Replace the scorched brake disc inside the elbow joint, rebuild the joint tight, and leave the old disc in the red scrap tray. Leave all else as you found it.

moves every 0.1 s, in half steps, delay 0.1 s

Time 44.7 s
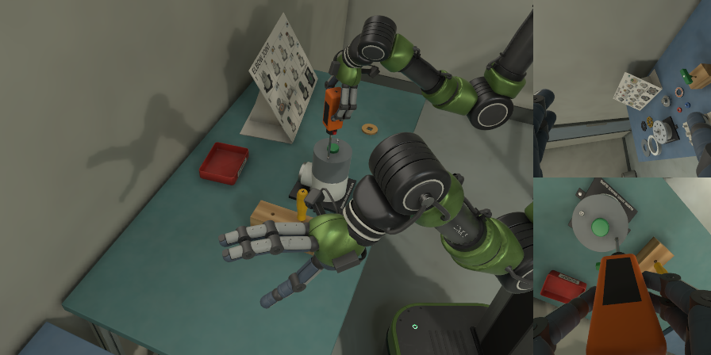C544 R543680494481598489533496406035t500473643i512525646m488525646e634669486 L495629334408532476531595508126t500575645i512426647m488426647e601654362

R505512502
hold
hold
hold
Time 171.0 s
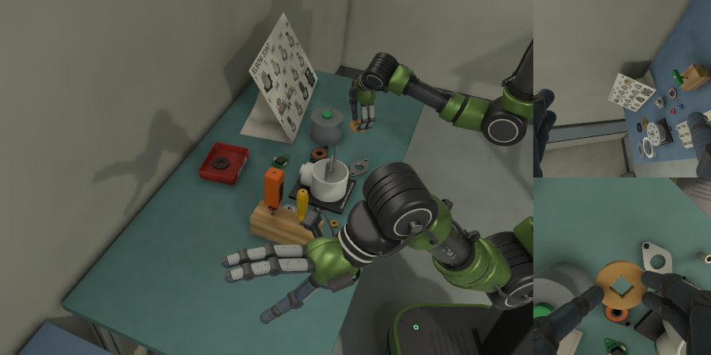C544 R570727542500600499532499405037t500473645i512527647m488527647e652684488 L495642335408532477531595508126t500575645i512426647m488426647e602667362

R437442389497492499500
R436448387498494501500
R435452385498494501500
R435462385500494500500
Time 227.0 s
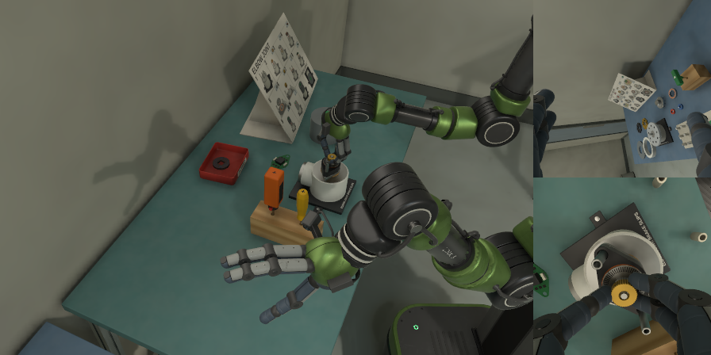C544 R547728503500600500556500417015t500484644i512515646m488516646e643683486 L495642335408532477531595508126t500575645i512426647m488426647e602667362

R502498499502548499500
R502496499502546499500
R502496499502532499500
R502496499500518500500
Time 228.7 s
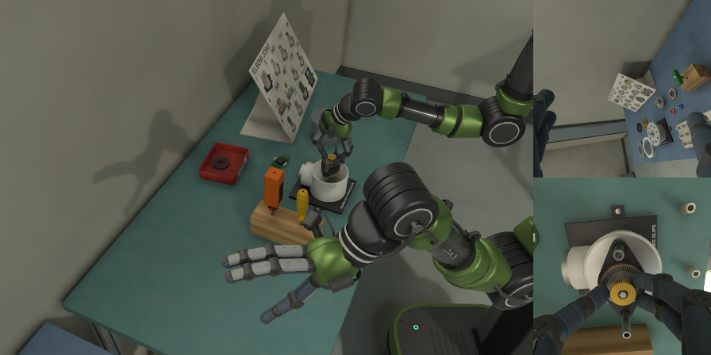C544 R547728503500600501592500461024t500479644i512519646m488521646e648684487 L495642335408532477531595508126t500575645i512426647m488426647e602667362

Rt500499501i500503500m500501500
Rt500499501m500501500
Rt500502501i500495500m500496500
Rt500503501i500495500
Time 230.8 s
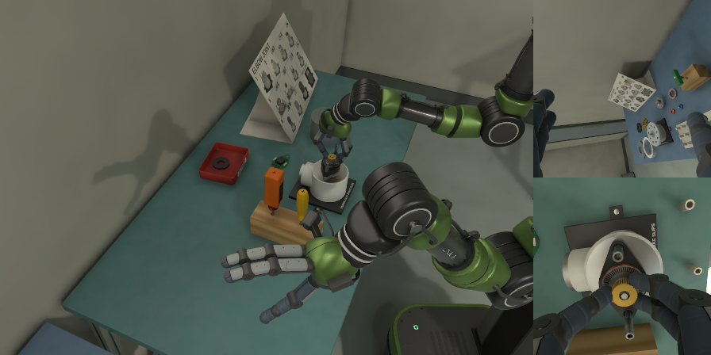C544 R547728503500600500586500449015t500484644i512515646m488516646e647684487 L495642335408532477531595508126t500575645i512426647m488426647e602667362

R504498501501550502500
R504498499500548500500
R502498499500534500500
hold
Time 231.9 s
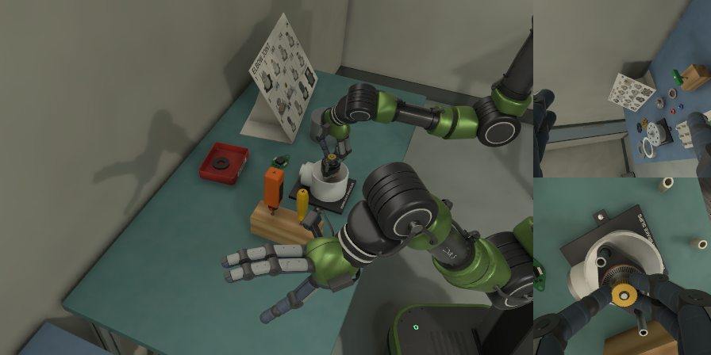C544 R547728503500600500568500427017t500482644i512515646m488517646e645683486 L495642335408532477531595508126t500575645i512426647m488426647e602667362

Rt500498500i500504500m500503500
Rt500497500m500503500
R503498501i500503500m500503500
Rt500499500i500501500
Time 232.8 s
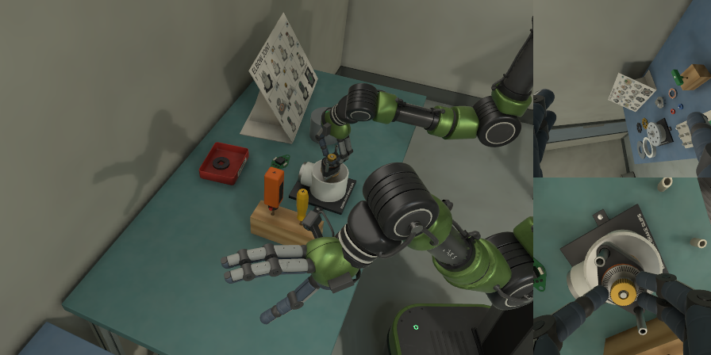C544 R547727503500600500568500426029t500477645i512523646m488523646e644683486 L495642335408532477531595508126t500575645i512426647m488426647e602667362

R502444499
R519446487
R547462464497500499500
R574492441497502497500
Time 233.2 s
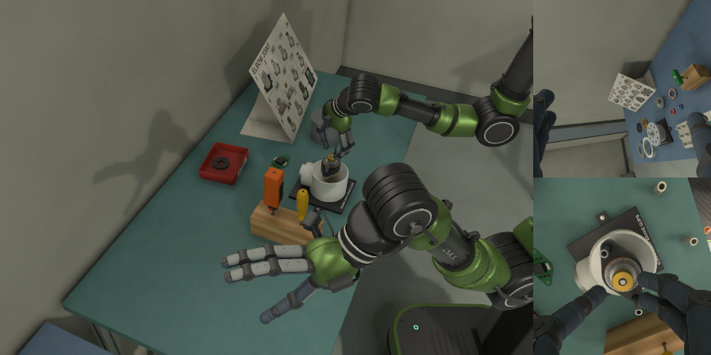C544 R548719502500600500568500426031t500476646i512523646m488523646e646683486 L495642335408532477531595508126t500575645i512426647m488426647e602667362

R591520427496502495500
R596546423494502494500
R591568427494502494500
R579586437494502494500
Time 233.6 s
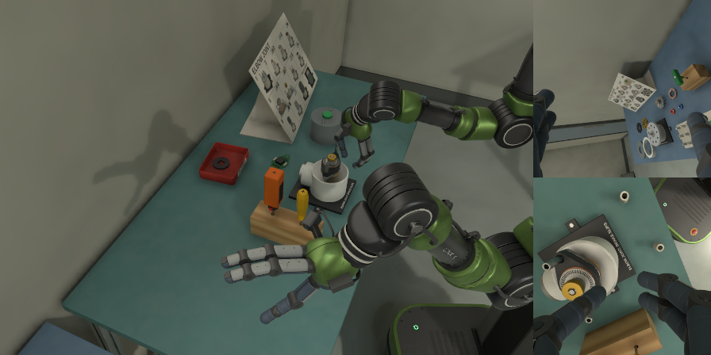C544 R563722489502600498567497426031t500476646i512523646m488523646e660684486 L495642335408532477531595508126t500575645i512426647m488426647e602667362

R565600449494500496500
R547600464494500496500
R530590478
R516568490
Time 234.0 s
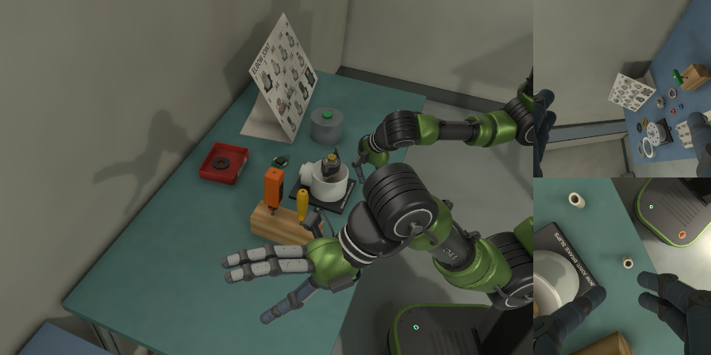C544 R573739481505600495566493426031t500476646i512523646m488523646e667683488 L495642335408532477531595508126t500575645i512426647m488426647e602666362

R508544497497500499500
R504524499
hold
hold
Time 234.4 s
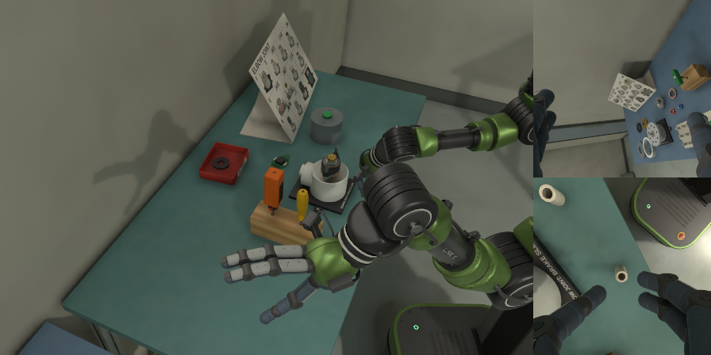C544 R574747480506600494566491426031t500476646i512523646m488523646e667683488 L495642335408532477531595508126t500575645i512426647m488426647e602666362

hold
R501512502t500502500i500498500m500498500
R501528502t500503499
R501542502t500502500
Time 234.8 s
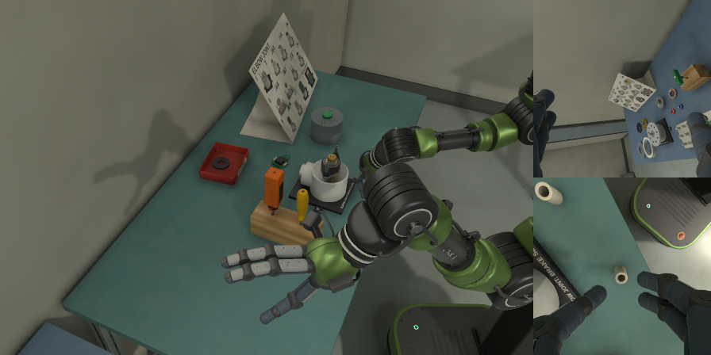C544 R574749480506600493566491426028t500477645i512522646m488522646e667683488 L495642335408532477531595508126t500575645i512426647m488426647e602666362

R501548502t500503499i500498500
R501544502t500500501i500499500
R500536500t500503500i500498500m500498500
R502522499501502502500t500499500i500500501m500500501
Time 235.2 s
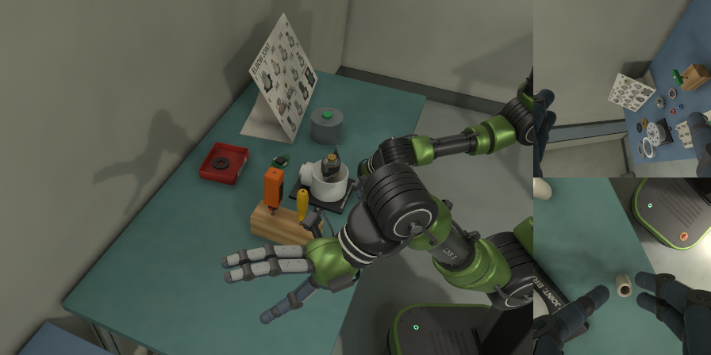C544 R574757480506600493566491426025t500479645i512521646m488521646e666684488 L495642335408532477531595508126t500575645i512426647m488426647e602666362

Rt500499500
Ri500501500
hold
hold
Rt500505500i500495500m500494500
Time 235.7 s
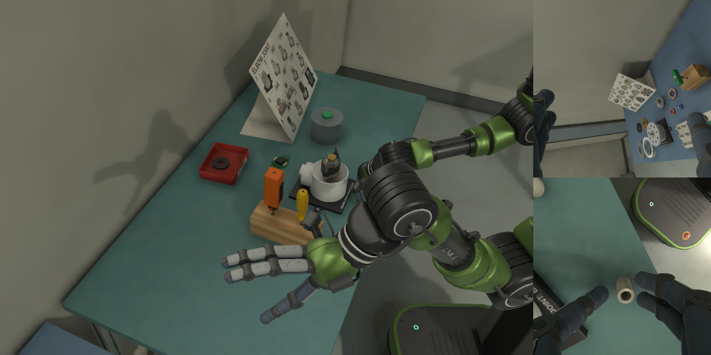C544 R574758480505600494566492425026t500478645i512521647m488522647e666684488 L495642335408532477531595508126t500575645i512426647m488426647e602666362

hold
Rt500505500i500495500m500494499
Rt500505500i500495500m500494500
Rt500505500i500495500m500494500
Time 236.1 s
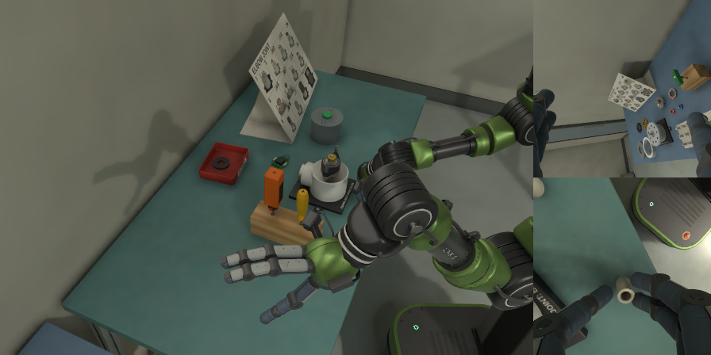C544 R574758480505600494566492425015t500484645i512516647m488515647e666684488 L495642335408532477531595508126t500575645i512426647m488426647e602666362

Rt500505500i500495500m500495500
Rt500505500i500495500m500494500
Rt500500499i500494500m500499500
Rt500503499i500497499m500497499
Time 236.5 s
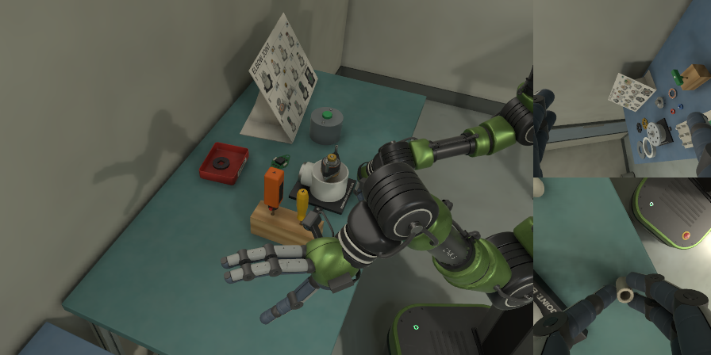C544 R574758480505600494566492425008t500487646i512512647m488511648e666683488 L495642335408532477531595508126t500575645i512426647m488426647e602666362

Rt500507497i500495497m500494497
Rt500512495i500494496m500492496
Rt500509496i500495497m500494497
Rt500509497i500494498m500494498
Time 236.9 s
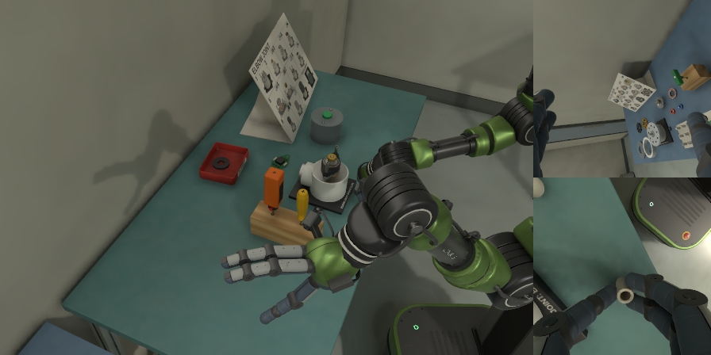C544 R574758480505600494566492425005t500488645i512511646m488510646e666684488 L495642335408532477531595508126t500575645i512426647m488426647e602666362

Rt500508497i500493498
Rm500493497
hold
Ri500492497m500492497
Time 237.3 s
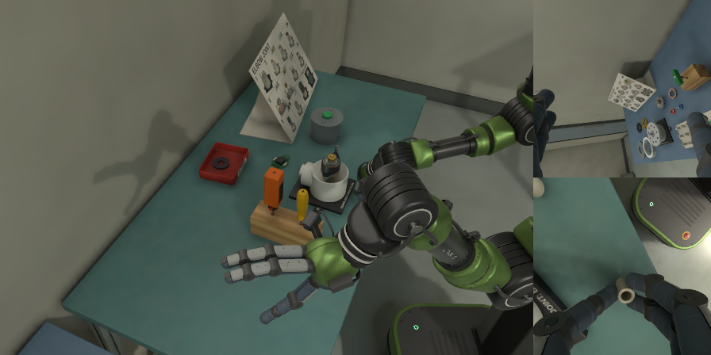C544 R574758480505600494566492425005t500489645i512512647m488510646e666684488 L495642335408532477531595508126t500575645i512426647m488426647e602666362

hold
R503496501t500509496
R501484502i500491496
R501468502
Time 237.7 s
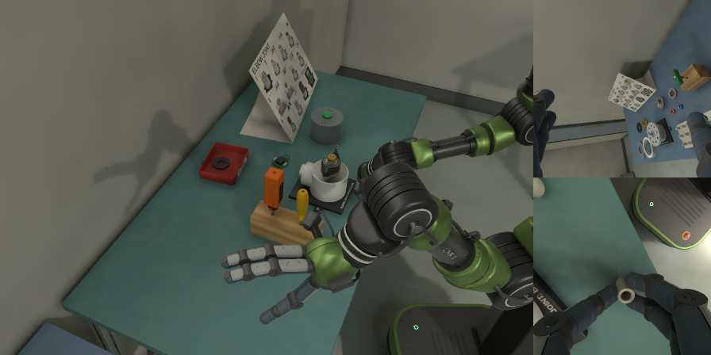C544 R574757480505600494566492425005t500489645i512512647m488510647e666683488 L495642335408532477531595508126t500575645i512426647m488426647e602666362

R493444505
R486424507
R469406515
R454396521
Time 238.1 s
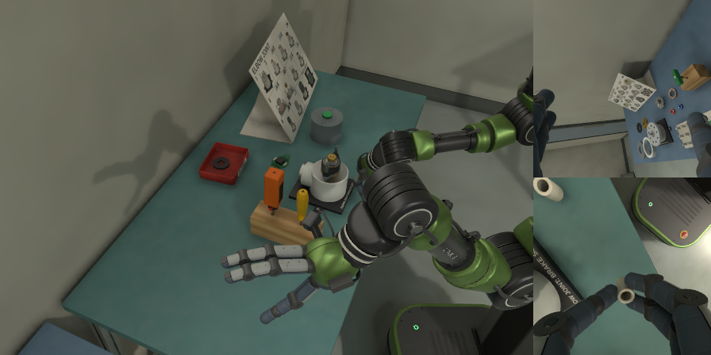C544 R572746481505600494566492425005t500489645i512511646m488510647e665684487 L495642335408532477531595508126t500575645i512426647m488426647e602666362

R440394528
R432398531
R426402535
R422408537
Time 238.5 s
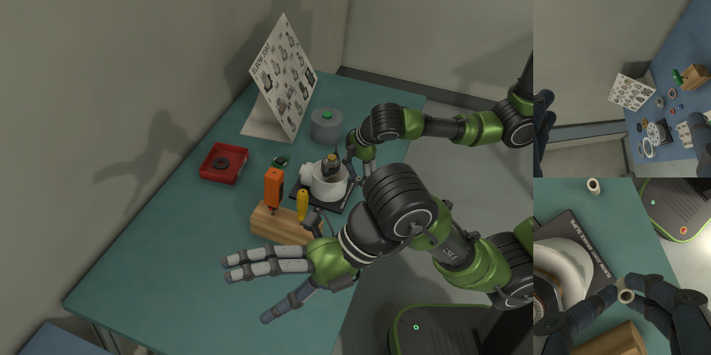C544 R560728486505600494566492425005t500489645i512511646m488510647e654684486 L495642335408532477531595508126t500575645i512426647m488426647e602666362

R419418540
R421430539
R431458533
R446484526
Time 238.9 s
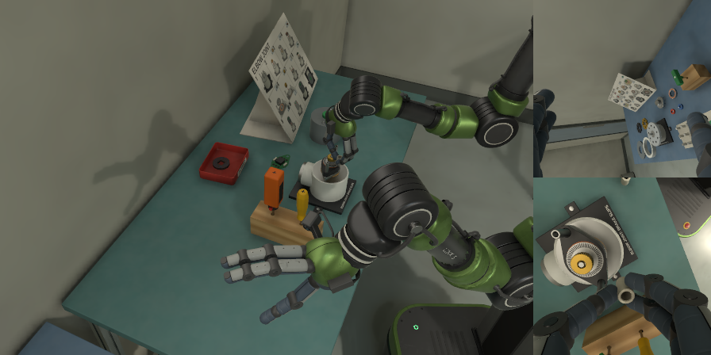C544 R546716492506600494566491425005t500489645i512511646m488510647e638682485 L495642335408532477531595508126t500575645i512426647m488426647e602667362

R468506518
R486512509
R499510503
hold
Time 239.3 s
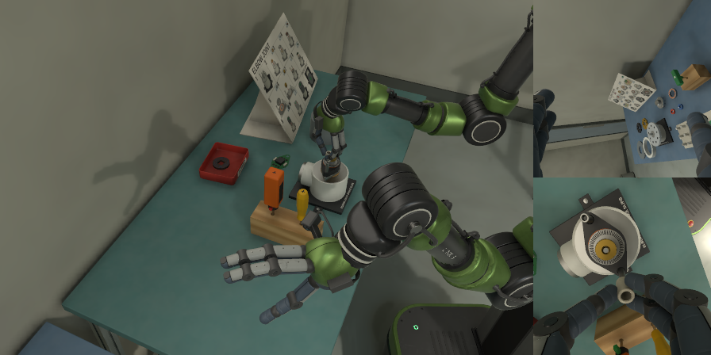C544 R542717495506600494566491425005t500489645i512511646m488510647e635681486 L495642335408532477531595508126t500575645i512426647m488426647e602667362

hold
hold
R502506499499498498500
R504512499497498499500
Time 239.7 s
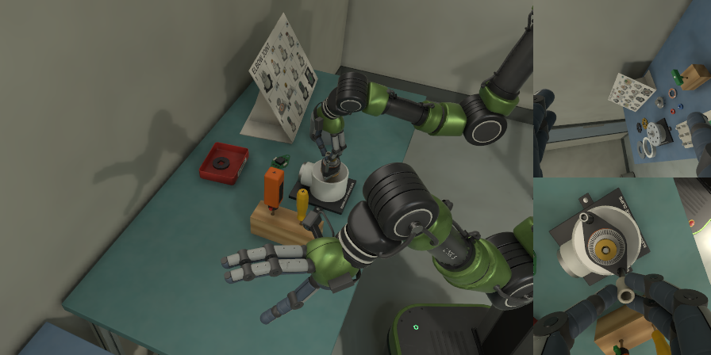C544 R542718494506600494566491425005t500489645i512511646m488510647e635681486 L495642335408532477531595508126t500575645i512426647m488426647e602667362

R504514501
R504514501497500499500
hold
hold
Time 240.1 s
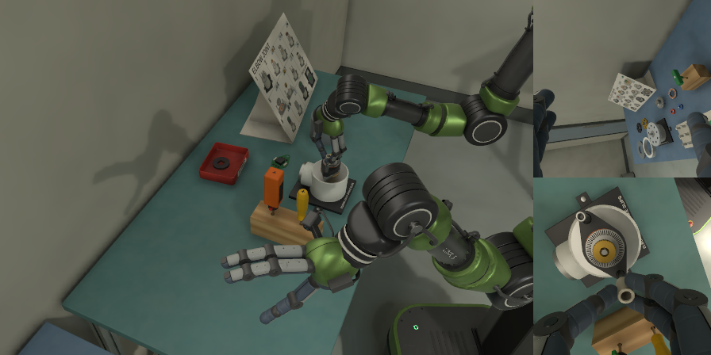C544 R542720494507599492566490426005t500489645i512511646m488510647e635682486 L495642335408532477531595508126t500575645i512426647m488426647e602667362

hold
hold
R503516501
R503530501
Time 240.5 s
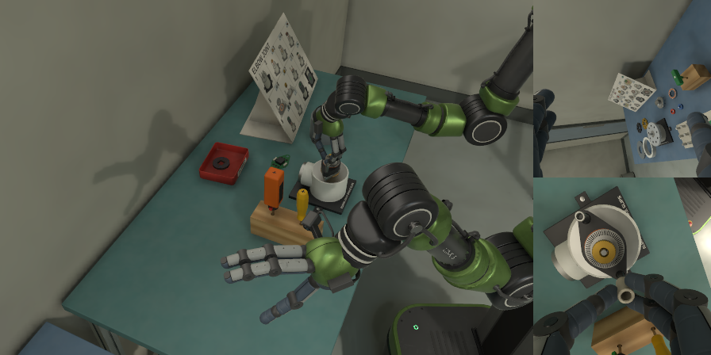C544 R542721494507599492566490426005t500489645i512511646m488510647e635682486 L495642335408532477531595508126t500575645i512426647m488426647e602667362

R503538501
R503532501
R503520501
hold
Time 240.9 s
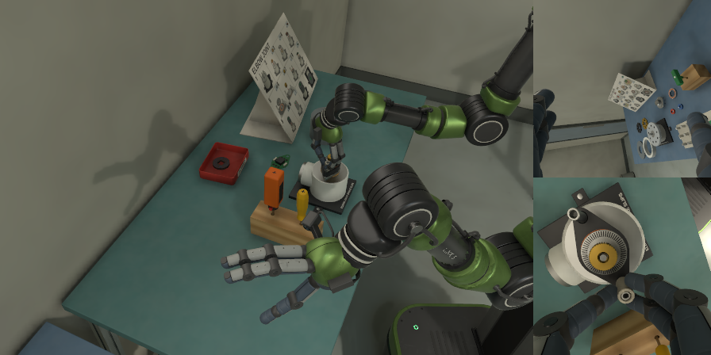C544 R542727494507599492566490426005t500489645i512511646m488510647e636682486 L495642335408532477531595508126t500575645i512426647m488426647e602667362

R503502501
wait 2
Rt500504499i500496499m500496499
Rt500500501i500499500m500499500
Rt500499500i500502500m500501500
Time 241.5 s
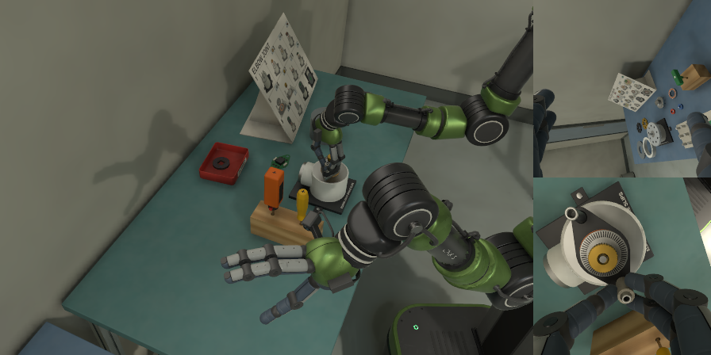C544 R542727494507599492566490426006t500488645i512511646m488510647e636682486 L495642335408532477531595508126t500575645i512426647m488426647e602667362

Rt500498500i500503500m500503500
Rt500497499i500504499m500504499
Rt500492500i500508500m500510500
Rt500490500i500508500m500512500
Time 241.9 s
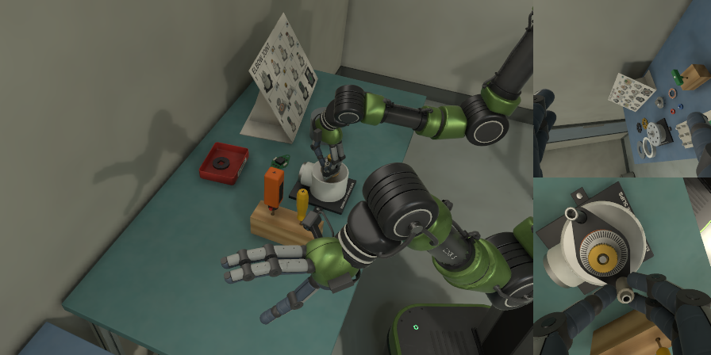C544 R542727494507599492566490426012t500485645i512515646m488513646e636682486 L495642335408532477531595508126t500575645i512426647m488426647e602667362

Rt500493500m500508500
Rt500497500m500503500
hold
R502492499
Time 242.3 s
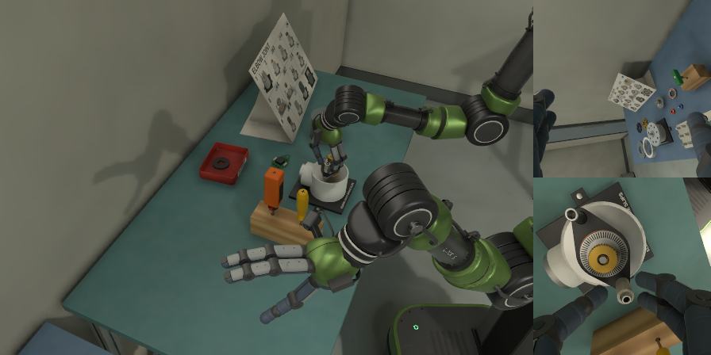C544 R542727494507599492566490426028t500477645i512522646m488522647e636682486 L495642335408532477531595508126t500575645i512426647m488426647e602667362

R502478499
R502460499
R503444501
R517440507
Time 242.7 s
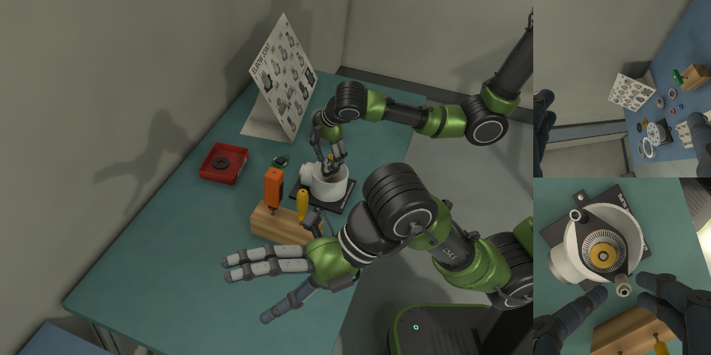C544 R542722494507599492566490426028t500477645i512522646m488522647e635682486 L495642335408532477531595508126t500575645i512426647m488426647e602667362

R547446517
R580470528
R603498539
R613526542
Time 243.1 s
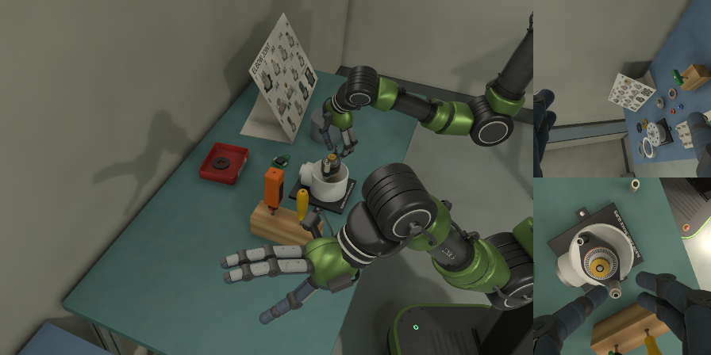C544 R553716498506599492566490426028t500477645i512522646m488522647e644683486 L495642335408532477531595508126t500575645i512426647m488426647e602667362

R614546544503500501500
R608562540
R598576537
R586588531
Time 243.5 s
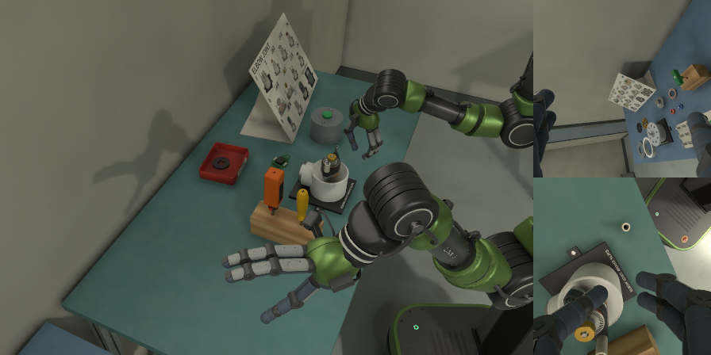C544 R572725505506600493566491426028t500477645i512522646m488522647e664684485 L495642335408532477531595508126t500575645i512426647m488426647e602667362

R571596525
R551594518
R532582512501500502500
R517564507
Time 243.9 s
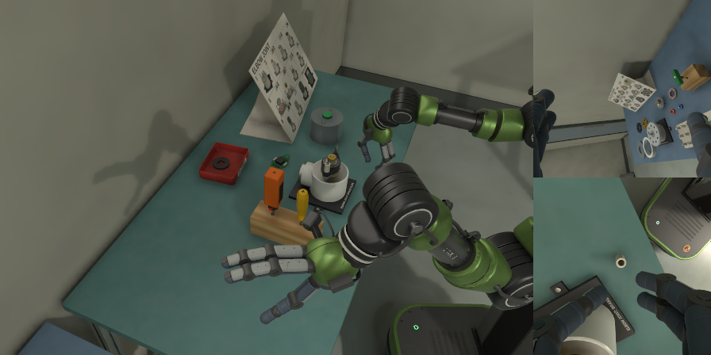C544 R581741509506600493566491426028t500477645i512522646m488522647e674682482 L495642335408532477531595508126t500575645i512426647m488426647e602666362

R510542503
R504524501
hold
hold
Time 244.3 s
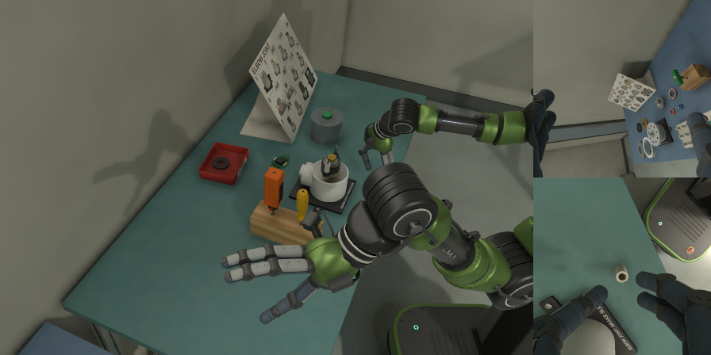C544 R582747509505600493566491426028t500477645i512522646m488522647e675682482 L495642335408532477531595508126t500575645i512426647m488426647e602666362

hold
hold
R500512500t500502500i500498500m500498500
R500528500t500505499i500496499m500495499
R502542499t500502500i500498500m500498500
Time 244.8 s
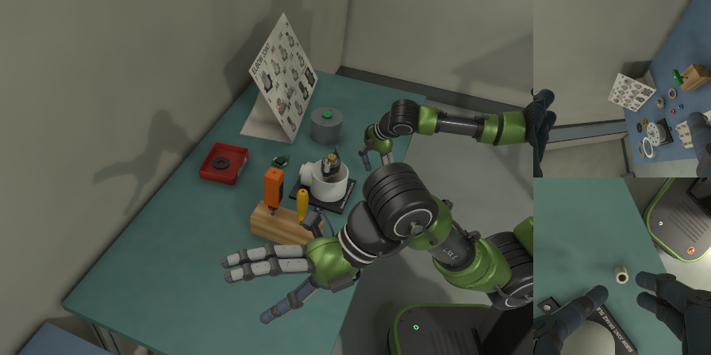C544 R582749509505600494566492426025t500479645i512520646m488520647e675682482 L495642335408532477531595508126t500575645i512426647m488426647e602666362

R503548501t500499500i500501500m500501500
R503544501500500500500
R503536501
R502522499
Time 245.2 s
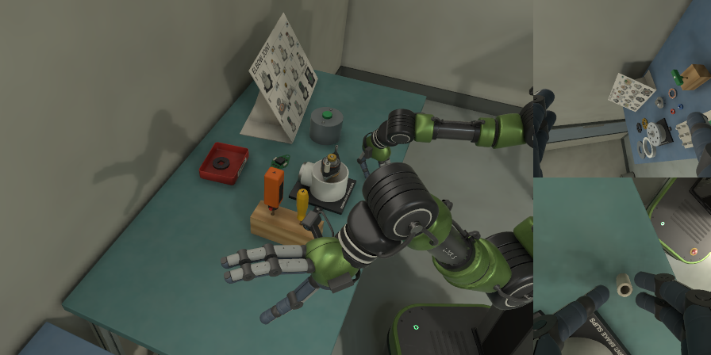C544 R582757509506600494566491426026t500478645i512521646m488521647e674682482 L495642335408532477531595508126t500575645i512426647m488426647e602666362

hold
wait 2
Rt500503500i500496500m500496500
Rt500504500m500495500
Rt500504500i500496500m500495500
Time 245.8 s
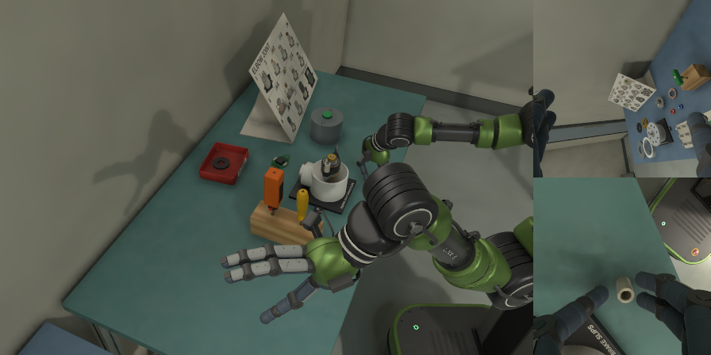C544 R582758509506600494566491426024t500479645i512520646m488520647e673682482 L495642335408532477531595508126t500575645i512426647m488426647e602666362

Rt500504500i500496500m500495500
Rt500504500i500496500m500495500
Rt500504500i500496500m500495500
Rt500504500i500495500m500495500
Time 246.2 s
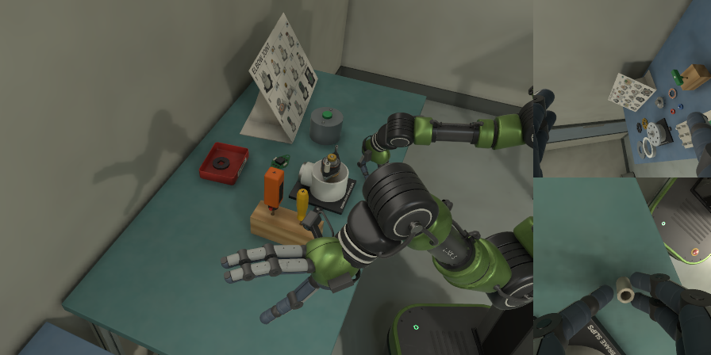C544 R582758509506600494566491426013t500484645i512515646m488514647e673682482 L495642335408532477531595508126t500575645i512426647m488426647e602666362

Rt500504500i500495500m500495500
Rt500504500i500495500m500495500
Rt500501500i500499500m500499500
Rt500504498i500497498m500497498
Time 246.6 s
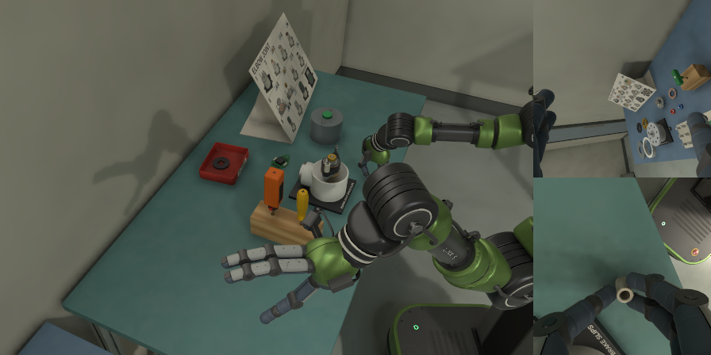C544 R582758509506600494566491426007t500487646i512512647m488510647e673682482 L495642335408532477531595508126t500575645i512426647m488426647e602666362

Rt500508496i500494497m500494497
Rt500510495i500492496m500492496
Rt500509496m500493497
Ri500492497
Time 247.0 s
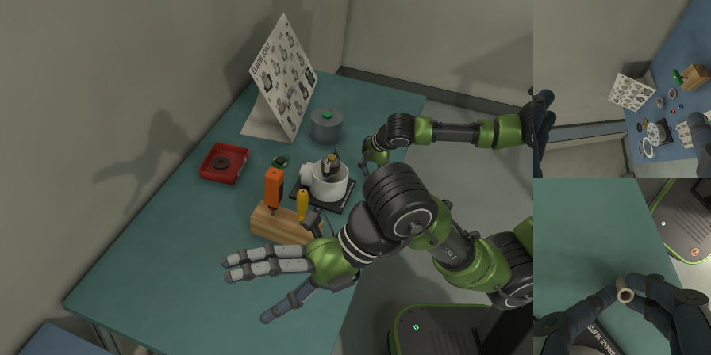C544 R582758509506600494566491426005t500488644i512512646m488509646e673682482 L495642335408532477531595508126t500575645i512426647m488426647e602666362

hold
hold
R503484501
R501468502
R498442501
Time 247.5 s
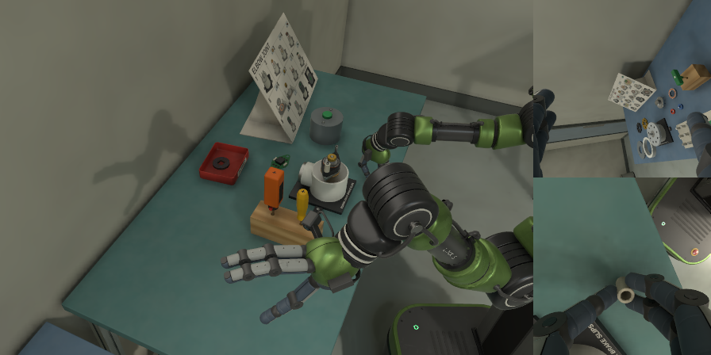C544 R582756509506600494566491426005t500488644i512512646m488509646e674682482 L495642335408532477531595508126t500575645i512426647m488426647e602666362

R494422500
R485402501
R474390503
R457386505
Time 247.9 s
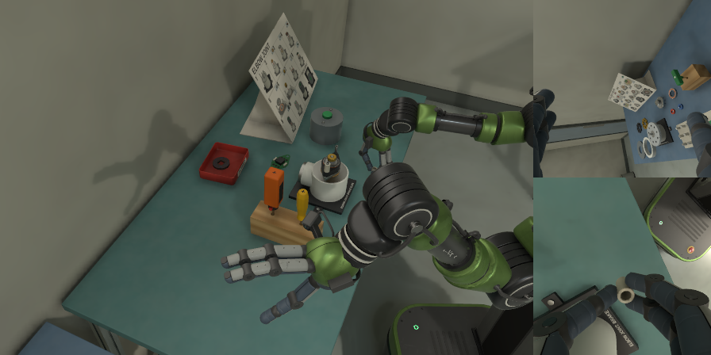C544 R580741509505600494566492426005t500488644i512512646m488509646e673682482 L495642335408532477531595508126t500575645i512426647m488426647e602666362

R443388506
R429398509
R417408511
R409426512
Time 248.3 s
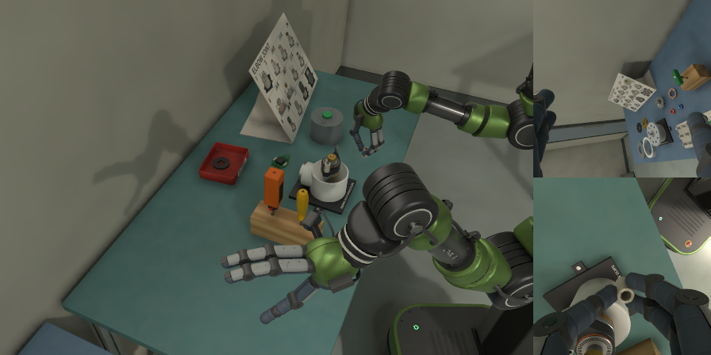C544 R568723510505600494566492426005t500488644i512512646m488509646e660684485 L495642335408532477531595508126t500575645i512426647m488426647e602666362

R404442511
R416468509
R432490507
R461506504
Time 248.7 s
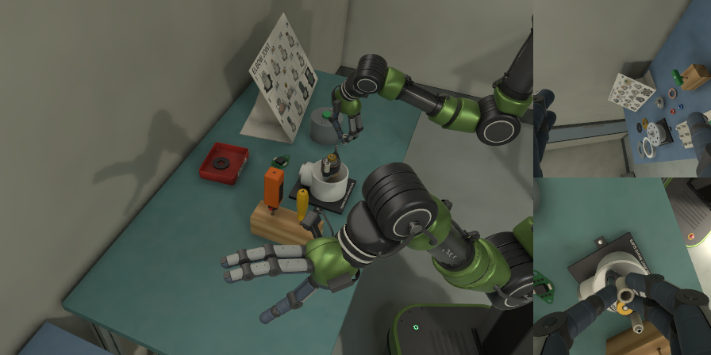C544 R553716512506600494566491426005t500488644i512512646m488509646e643683488 L495642335408532477531595508126t500575645i512426647m488426647e602667362

R484512502
hold
hold
hold
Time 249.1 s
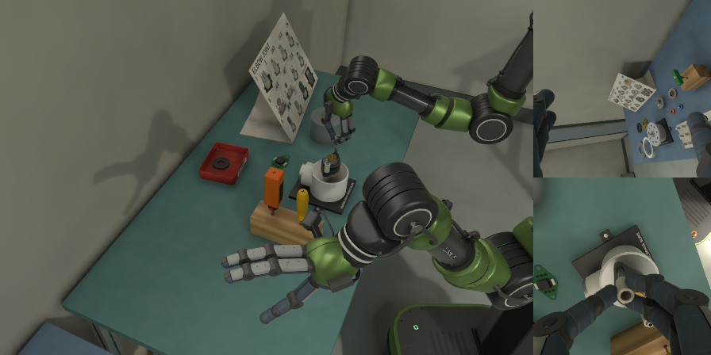C544 R550718512506600494566491426005t500488644i512512646m488509646e641683488 L495642335408532477531595508126t500575645i512426647m488426647e602667362

hold
R501506502499500498500
R501512502498500494500
R501514502
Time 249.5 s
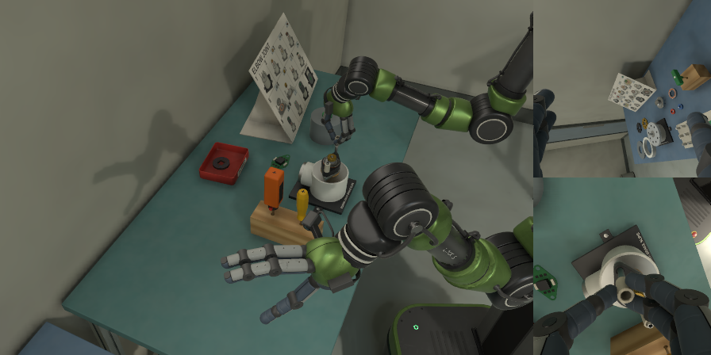C544 R550719512507600493566490426005t500488644i512512646m488509646e641683489 L495642335408532477531595508126t500575645i512426647m488426647e602667362

R503514501
R503508501
hold
hold
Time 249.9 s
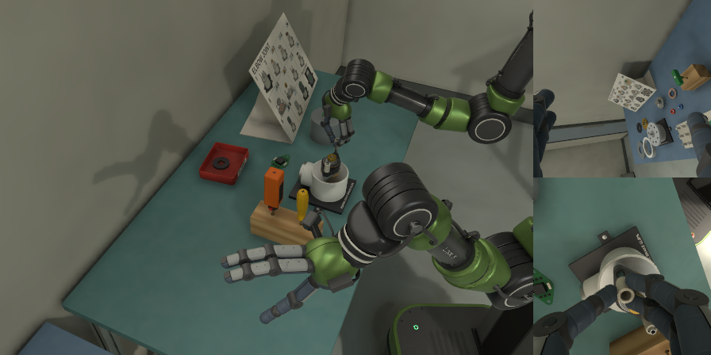C544 R550721513508599493566489426005t500488644i512512646m488509646e641683489 L495642335408532477531595508126t500575645i512426647m488426647e602667362

hold
R503516501
R503530501
R503538501
R502532499
